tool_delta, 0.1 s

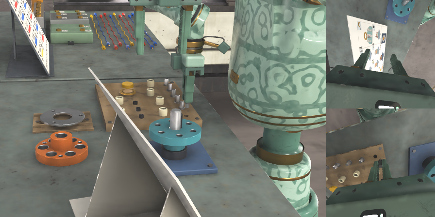R 80 454 1258, 1 100 0, 20 -1 -98, 11. L 5 212 826, -1 100 9, 98 -1 19, 59. Base. Camera 515, 1 36 93, 100 -4 0

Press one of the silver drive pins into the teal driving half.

R490540479500500500490 L500500500
